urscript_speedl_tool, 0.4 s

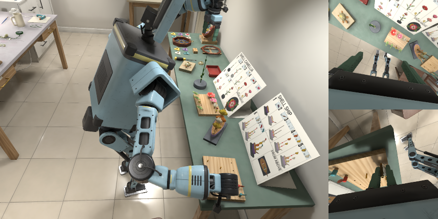R 280 842 445, 2 91 42, -100 0 4, 15. L 300 447 1182, 0 100 0, 33 0 -94, 110. Base. Camera 890, 5 66 75, 100 -8 0

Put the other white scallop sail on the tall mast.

speedl(in_tool([-0.091, -0.059, -0.037, -0.08, 0.00, -0.18]), a=5) # right
rq_move(228) # right
speedl(in_tool([0.000, 0.000, 0.000, 0.00, 0.00, 0.00]), a=5) # left
rq_move(0) # left
set_base([0.000, 0.000, 0.000])
